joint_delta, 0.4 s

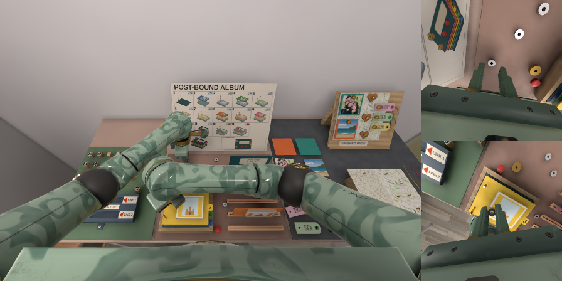R joints 46 -4 -86 95 76 -116 89, 278 116 922, 10 9 -99, 67 -75 0, 14. L joints 41 7 -48 60 63 -102 -22, 484 107 830, 0 1 -100, -100 0 0, 28. Torso joints 445. Base. Head 0 54. Camera 107 0 1472, 58 0 -81, 0 -100 0

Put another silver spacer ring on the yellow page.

R482438465476487492519486 L501499500498499502499500 B500500500 E501500
